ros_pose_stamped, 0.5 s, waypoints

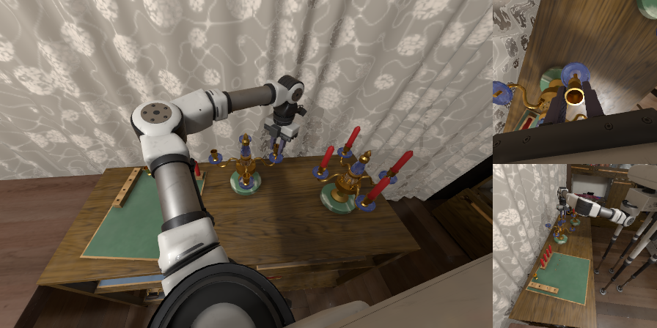R 698 -280 992, 0 4 -100, -88 -48 -2, 26. Base. Camera 246 -23 1444, 66 -20 -73, -29 -96 0
pose: {position: {x: 0.6977, y: -0.2805, z: 0.9915}, orientation: {x: -0.861, y: 0.508, z: 0.011, w: 0.019}}
gripper: {position: 0.0256}
base: {forward: 0.0000, left: 0.0000, turn_left: 0.000}

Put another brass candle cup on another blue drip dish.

pose: {position: {x: 0.6979, y: -0.2835, z: 0.9833}, orientation: {x: -0.861, y: 0.508, z: 0.010, w: 0.013}}
gripper: {position: 0.0000}
